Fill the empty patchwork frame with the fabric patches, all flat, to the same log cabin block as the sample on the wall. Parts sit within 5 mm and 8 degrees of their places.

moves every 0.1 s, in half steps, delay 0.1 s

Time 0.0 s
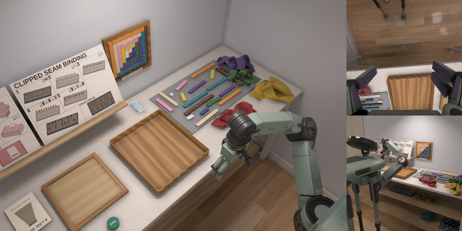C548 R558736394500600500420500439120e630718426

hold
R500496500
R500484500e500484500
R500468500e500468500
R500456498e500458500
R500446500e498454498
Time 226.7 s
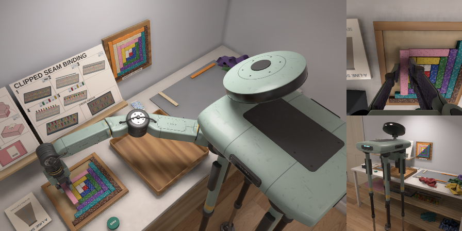C548 R388788399500600500573500568020e468730442

hold
hold
R500508502
R500516500
R500518500
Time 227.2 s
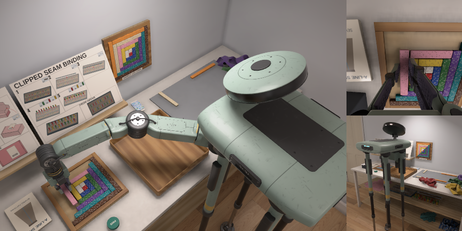C548 R387790400500600500573500568020e468731441

R502512500
R508508502
R510504500
R506502499
hold
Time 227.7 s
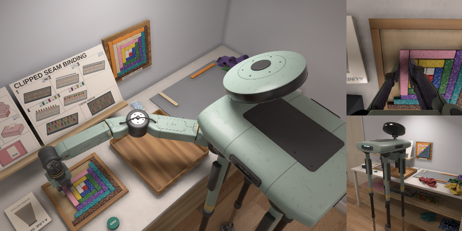C548 R389792400500600500574500568020e468732444

hold
hold
R502500500500500500510
R502500500500500500508
hold
hold
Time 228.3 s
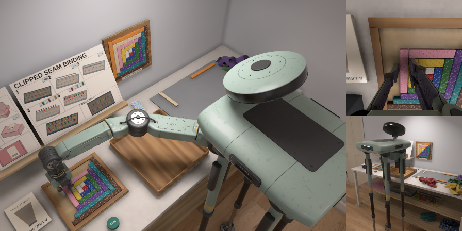C548 R389793399500600500574500568028e468732444

R498492500
R498476500
R509462506
R529454518
R548448534
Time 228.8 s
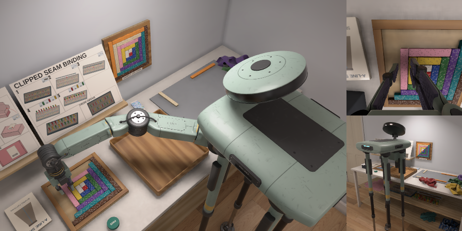C548 R390788400500600500573500568029e468729445

R566444548
R578456557
R586472567
R587490571498498498500e554482605
R585498573e557492598
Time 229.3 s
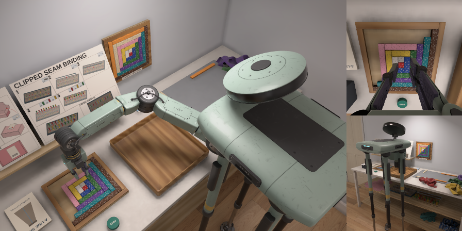C548 R407776413498600500574501568029e478718471

R587500575e565492593
R584498577e569490584
R582500580
R581500582
R579500582501498496500
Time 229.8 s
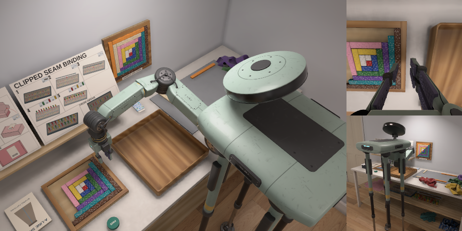C548 R430776433499600500573501568029e496715496

R577500583
R574500587
R574500589
R571502590e598514549
R567500591
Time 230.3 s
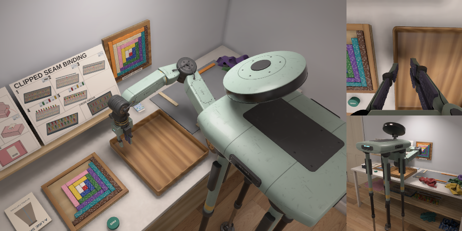C548 R450776456499600500572500569029e521714512

R567500593
R565500593500498500500
R561502592
R560500596
R557500598
